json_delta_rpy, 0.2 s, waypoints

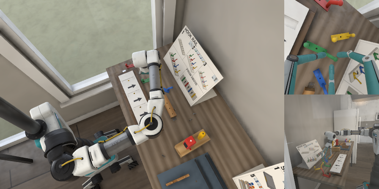R 667 143 99, 31 18 -93, 94 -23 26, 33, tips 0 -23 200, 20 11 200, -20 11 200. Base. Camera 350 -448 1176, 15 40 -90, 85 -51 -9

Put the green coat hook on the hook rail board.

{"arm": {"position": {"x": 1.1, "y": -0.3, "z": -27.4}, "rotation": {"roll": 0.0, "pitch": 0.0, "yaw": 0.5}, "thumb": {"thumb_x": 0.0, "thumb_y": -0.2, "thumb_z": 0.0}, "index": {"index_x": 0.3, "index_y": 0.1, "index_z": 0.1}, "middle": {"middle_x": -0.3, "middle_y": 0.1, "middle_z": 0.1}}, "base": {"forward": -0.1, "left": 0.0, "turn_left": 0.0}}
